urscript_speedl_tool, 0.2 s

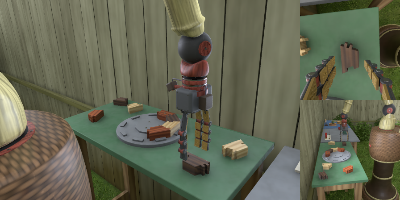R 104 346 572, 0 100 0, -74 0 -67, 68. Base. Camera 416, -2 33 94, 100 5 0

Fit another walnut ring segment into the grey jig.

speedl(in_tool([0.005, -0.002, 0.087, 0.00, 0.00, 0.00]), a=5)
rq_move(124)
set_base([0.000, 0.000, 0.00])
